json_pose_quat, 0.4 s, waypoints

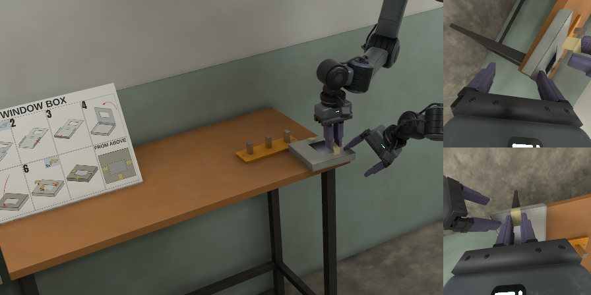R 431 -128 872, 0 0 -100, 99 -13 0, 18. L 352 -112 798, 35 -67 -66, 31 -58 75, 87. Base. Camera 1454 1162 1709, -41 -79 -45, -86 50 -9
{"right": {"position": [0.431, -0.128, 0.872], "rotation": [0.001, 0.752, 0.659, 0.000], "gripper": 0.018}, "left": {"position": [0.352, -0.112, 0.798], "rotation": [0.403, 0.883, 0.219, 0.098], "gripper": 0.087}, "base": [0.000, 0.000, 0.000]}

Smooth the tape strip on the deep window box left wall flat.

{"right": {"position": [0.430, -0.132, 0.851], "rotation": [0.000, 0.752, 0.659, -0.001], "gripper": 0.016}, "left": {"position": [0.351, -0.111, 0.793], "rotation": [0.394, 0.887, 0.219, 0.096], "gripper": 0.086}}
